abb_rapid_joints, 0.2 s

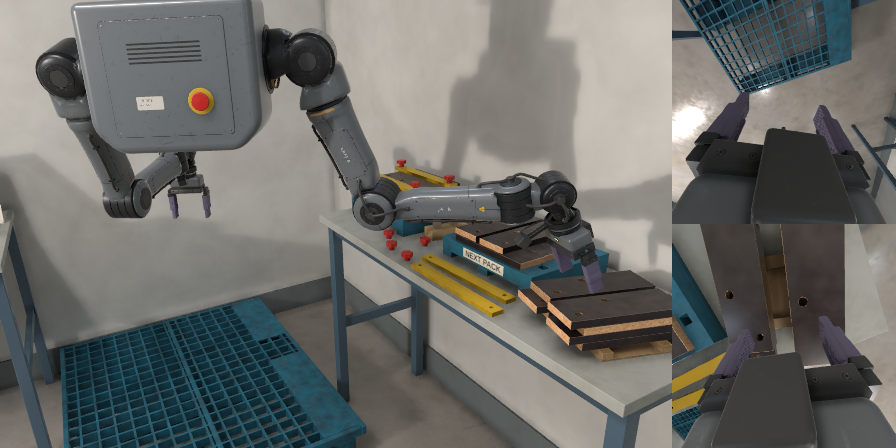R joints 5 17 107 86 -15 -82 -17, -8 -797 990, 10 -37 -93, -97 -25 -1, 94. L joints 17 -1 -5 86 3 -102 2, 525 214 977, 0 0 -100, 0 -100 0, 94. Torso joints 612. Base. Camera -1071 -361 1501, 94 7 -34, 6 -100 -5
T_ROB_R: MoveAbsJ [5.3,17.1,107.0,86.4,-14.9,-82.2,-17.5], vmax, fine, tool0;
T_ROB_R: g_MoveTo 94.0;
T_ROB_L: MoveAbsJ [16.5,-0.7,-4.7,85.8,3.2,-102.3,1.6], vmax, fine, tool0;
T_ROB_L: g_MoveTo 94.0;
Set_torso [612.4];
Set_base [0.0,0.0,0.0];

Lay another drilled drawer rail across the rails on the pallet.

T_ROB_R: MoveAbsJ [4.0,18.6,112.0,84.9,-16.0,-82.0,-19.6], vmax, fine, tool0;
Set_base [-0.1,-0.1,0.0];
